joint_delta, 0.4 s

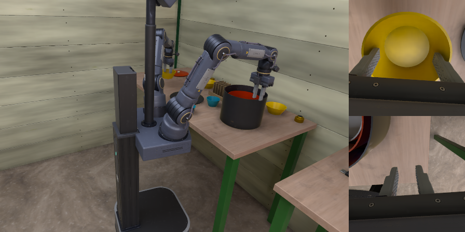R joints -14 20 -11 79 -16 84 -5, 481 -256 247, 0 0 -100, 18 -98 0, 30. L joints 46 24 -10 68 -8 72 -48, 332 641 133, -1 0 -100, 9 -100 0, 93. Torso joints 589. Base. Camera -397 -1147 681, 37 82 -44, 92 -39 6

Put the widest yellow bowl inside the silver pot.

R500500500501500499500500 L352424519610440508672503 B500500500
